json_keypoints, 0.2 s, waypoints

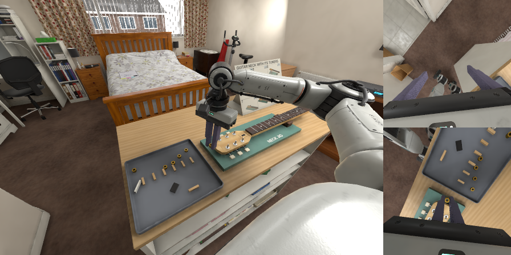R 409 -307 93, 0 1 -100, 96 27 0, 15. L 440 322 202, 0 0 -100, 74 -68 0, 128. Base. Camera 143 -46 465, 66 -42 -62, -54 -84 0
{"right": {"points": [408.8, -307.6, 213.2, 391.9, -311.4, 93.2, 425.3, -301.9, 93.3]}, "left": {"points": [440.1, 322.0, 321.8, 494.1, 271.8, 201.6, 385.0, 371.8, 202.0]}, "base": [0.0, 0.0, 0.000]}

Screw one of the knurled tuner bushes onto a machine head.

{"right": {"points": [398.6, -397.4, 212.5, 393.3, -406.1, 92.5, 402.7, -387.9, 92.5]}, "left": {"points": [439.1, 321.8, 321.6, 493.4, 271.5, 201.7, 384.9, 372.1, 201.6]}, "base": [-0.4, 0.0, 0.000]}
